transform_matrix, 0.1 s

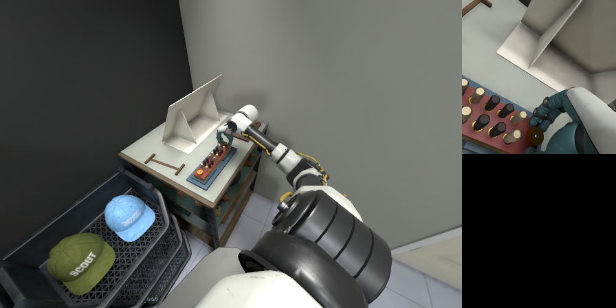R 494 -484 65, 0 -1 -100, 99 13 -1, 27, tips 14 26 124, 26 67 126, 7 68 125, -10 42 57, -21 40 52. Base. Head -46 45. Camera 63 -73 603, 48 -50 -72, -72 -70 1
matrix: -0.132 0.991 -0.004 0.494 0.991 0.132 -0.006 -0.484 -0.005 -0.005 -1.000 0.065; gripper: 0.027; thumb: 0.014 0.026 0.124; index: 0.026 0.067 0.126; middle: 0.007 0.068 0.125; ring: -0.010 0.042 0.057; little: -0.021 0.040 0.052
base: 0.000 0.000 0.000
head: -0.800 0.779

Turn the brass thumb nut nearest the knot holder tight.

matrix: -0.472 0.882 -0.003 0.495 0.882 0.472 -0.005 -0.484 -0.003 -0.005 -1.000 0.065; thumb: 0.014 0.025 0.124; index: 0.025 0.068 0.126; middle: 0.006 0.067 0.125; ring: -0.010 0.041 0.062; little: -0.021 0.039 0.055
